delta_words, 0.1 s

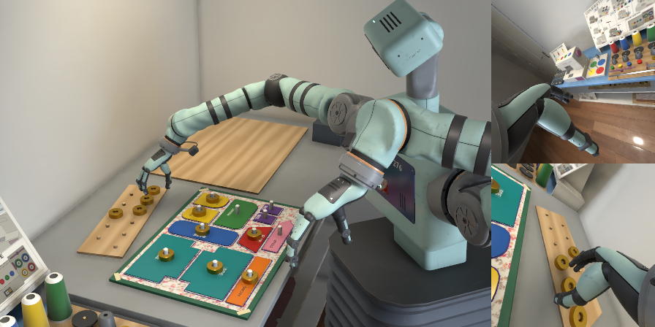R -256 819 1495, 1 100 -1, -90 0 -44, 53, tips 13 7 105, 20 72 105, 6 72 105. L 108 491 716, 1 100 0, 87 0 49, 81, tips 13 10 103, 18 -89 104, 3 -90 105. Base. Camera 885, 0 44 90, 100 0 0

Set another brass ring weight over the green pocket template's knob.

R left 30 down 13 away 18 tipaway 1 cw 7 close 1t500500500i500500500m500500500 L right 0 B500500500
